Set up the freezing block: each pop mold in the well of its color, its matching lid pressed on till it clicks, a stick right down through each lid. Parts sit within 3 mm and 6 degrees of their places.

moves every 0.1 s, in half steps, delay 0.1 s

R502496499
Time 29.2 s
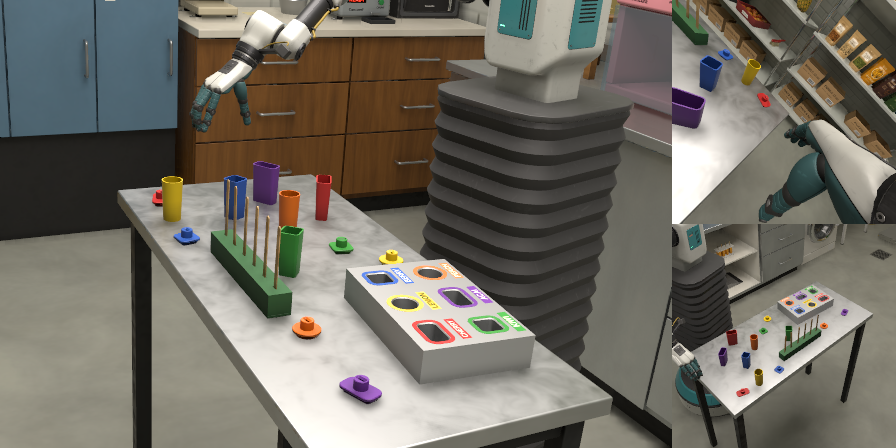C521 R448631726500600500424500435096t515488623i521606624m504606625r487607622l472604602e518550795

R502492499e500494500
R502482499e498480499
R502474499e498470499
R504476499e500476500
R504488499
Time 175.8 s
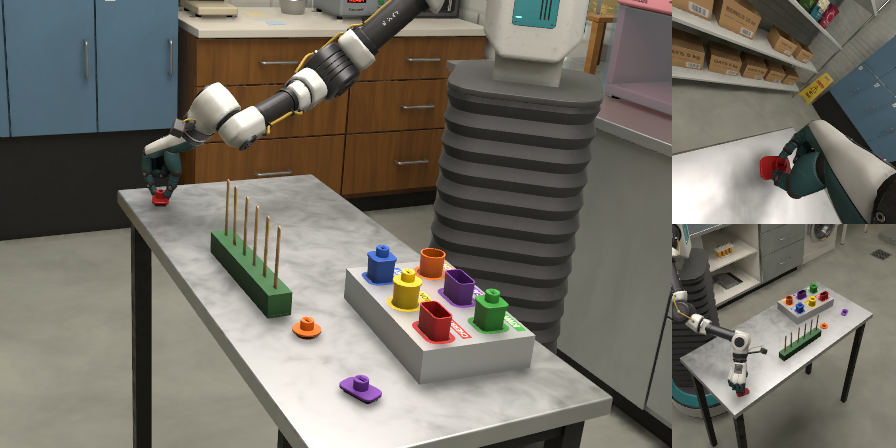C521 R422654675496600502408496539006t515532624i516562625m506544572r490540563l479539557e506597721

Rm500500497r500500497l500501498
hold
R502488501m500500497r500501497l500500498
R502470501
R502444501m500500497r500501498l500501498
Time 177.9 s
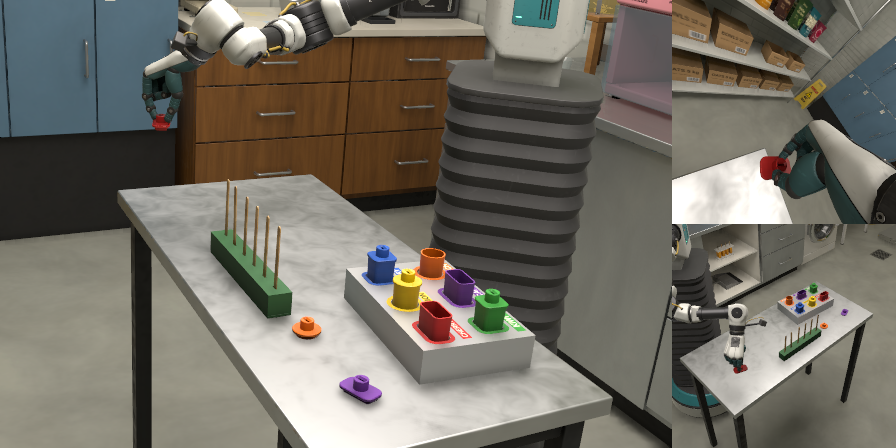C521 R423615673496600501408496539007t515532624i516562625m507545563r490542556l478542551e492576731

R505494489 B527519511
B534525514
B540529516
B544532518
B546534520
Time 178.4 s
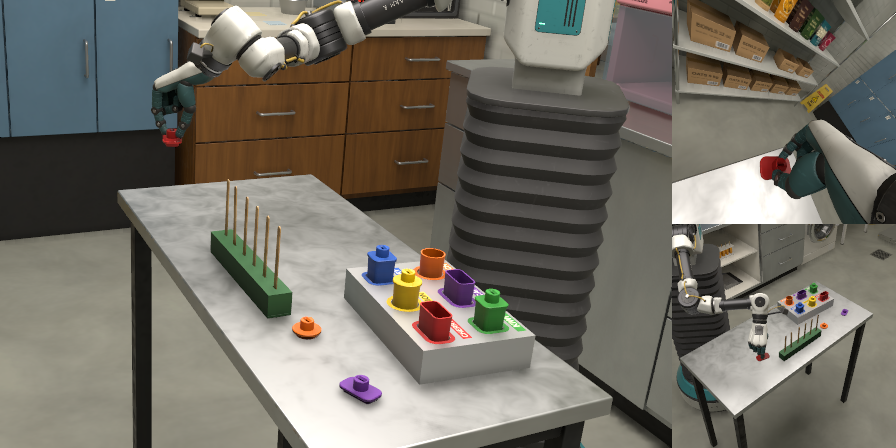C521 R434614644496600502406496534007t515532624i516562625m507545563r490542556l478542551e498577709

B547535520
B548535520
B546534520
B544532519
B540530517
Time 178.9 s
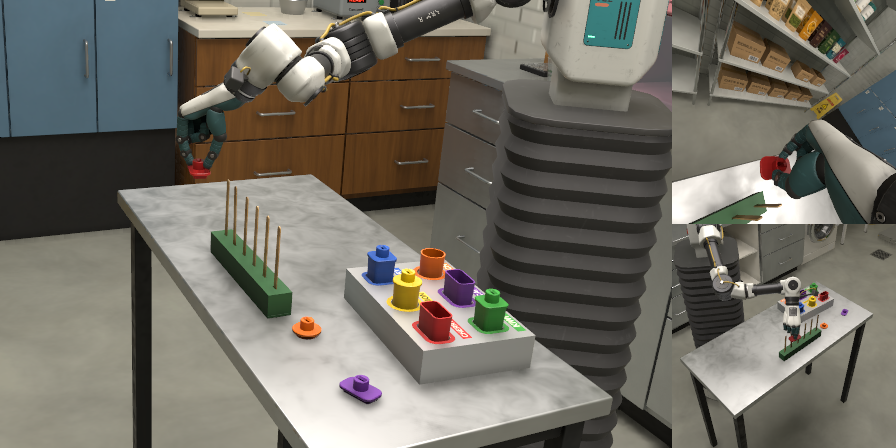C521 R453614602496600502404496527007t515532624i516562625m507545563r490542556l478542551e511576672

B535525514
B528521512
R500496508 B522516509
B514510506
hold
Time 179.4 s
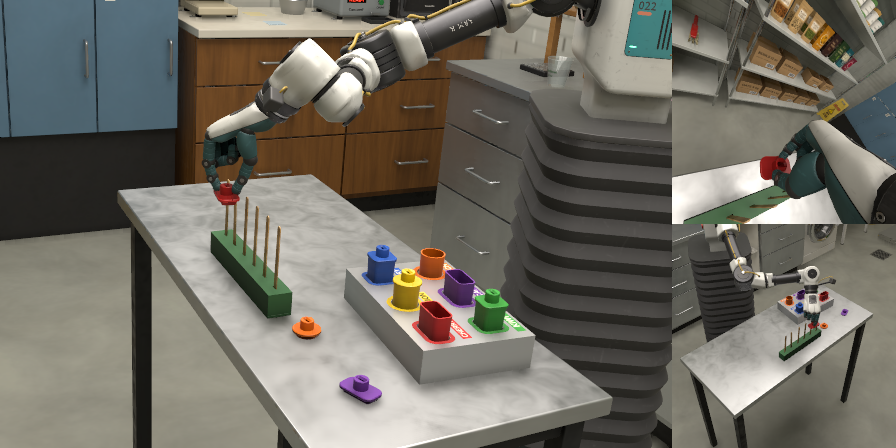C521 R467614575496600502403496523007t515532624i516562625m507545563r490542556l478542551e523576646

hold
hold
hold
hold
hold
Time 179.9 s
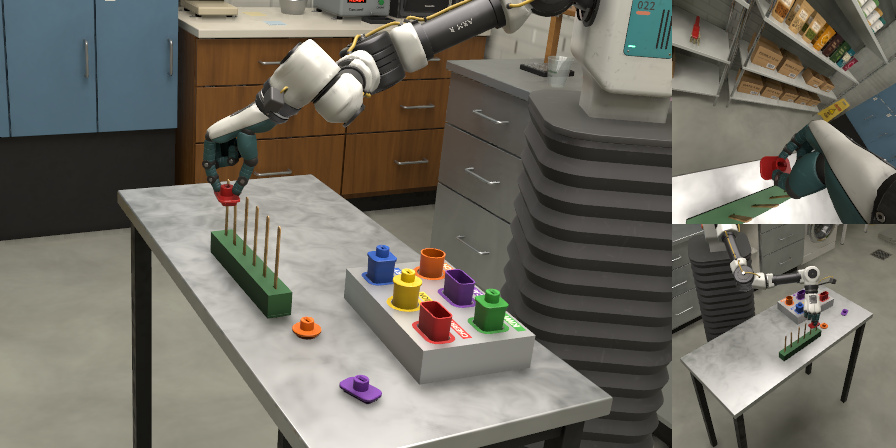C521 R466615576496600501403496522007t515532624i516562625m507545563r490542556l478542551e523576645

hold
hold
hold
R519496493
R541498480
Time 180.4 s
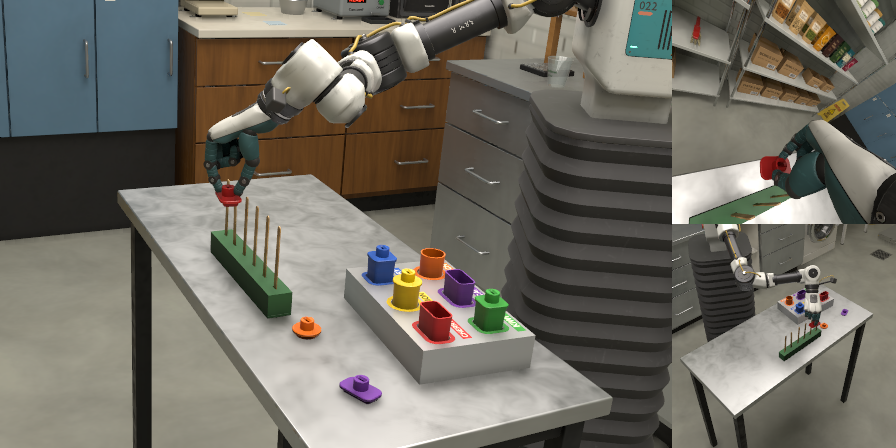C521 R467614575496600501403496523007t515532624i516562625m507545563r490542556l478542551e524577645

R568498465500498500500
R586500453
R596500446498498499500
R599502442498498499500
R598500444
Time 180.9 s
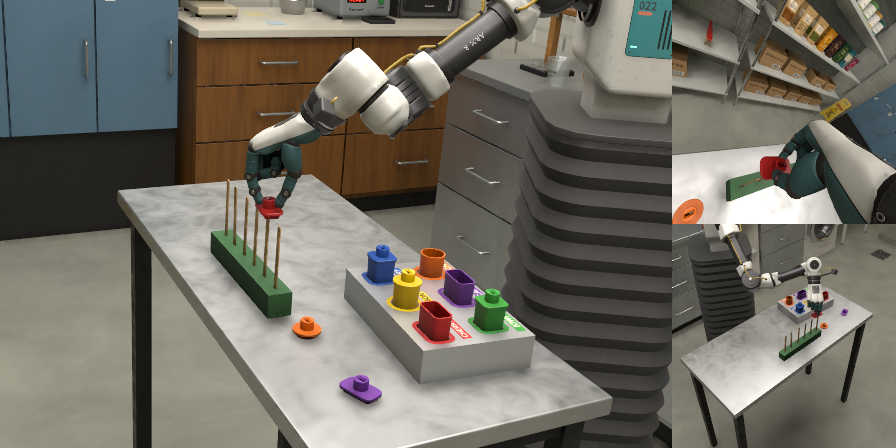C521 R488615563496600500402496521007t515532624i516562625m507545563r490542556l478542551e538593632

R598500446500498500500
R598500446
R598502446500498500500
R596500446498498499500
R598500446498498499500
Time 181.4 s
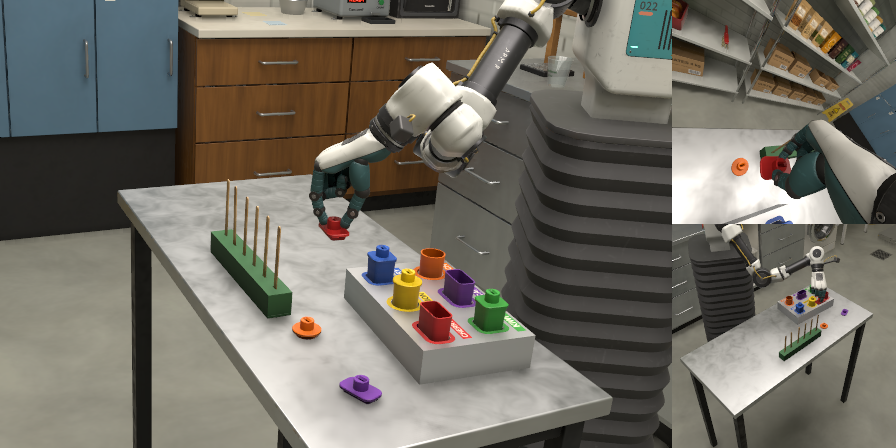C521 R510616550496600500402496520007t515532624i516562625m507545563r490542556l478542551e556602617

R597500448
R597502448500498500500
R595502448498498499500
R593508449498498499500
R578532457498498499500
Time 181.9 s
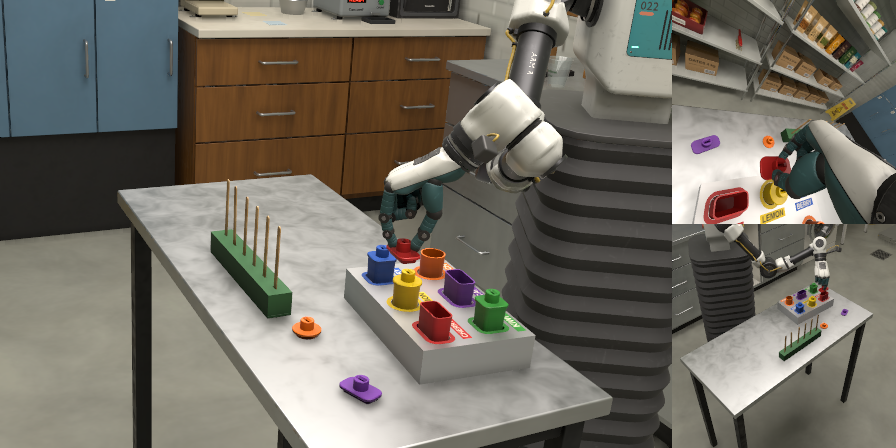C521 R537617534496600499402497518007t515532624i516562625m507545563r490542556l478542551e584603601

R558552470
R533552484498498499500
R514540495t502510498r500501500
R504520501
R501508502
